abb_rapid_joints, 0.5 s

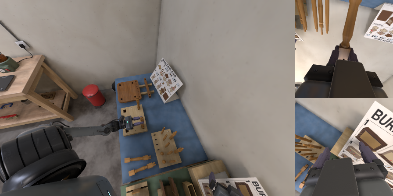R joints -18 1 2 141 -12 -86 -3, 410 -248 368, 60 -3 -80, 19 -97 18, 94. L joints -27 44 -25 91 17 39 -147, 378 290 212, 86 -52 0, 52 86 0, 31. Torso joints 557. Base. Head 46 57. Camera 209 50 977, 38 39 -84, 72 -69 0
T_ROB_R: MoveAbsJ [-17.9,1.4,2.1,140.6,-12.3,-85.9,-2.7], vmax, fine, tool0;
T_ROB_R: g_MoveTo 94.0;
T_ROB_L: MoveAbsJ [-26.9,44.1,-25.1,90.7,17.5,39.0,-146.7], vmax, fine, tool0;
T_ROB_L: g_MoveTo 31.2;
Set_torso [557.2];
Set_base [0.0,0.0,0.0];
Set_head [46.1,57.0];

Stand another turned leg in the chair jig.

T_ROB_L: MoveAbsJ [-26.2,43.5,-25.6,89.5,17.3,39.5,-146.9], vmax, fine, tool0;
T_ROB_L: g_MoveTo 0.3;
Set_head [46.2,57.0];
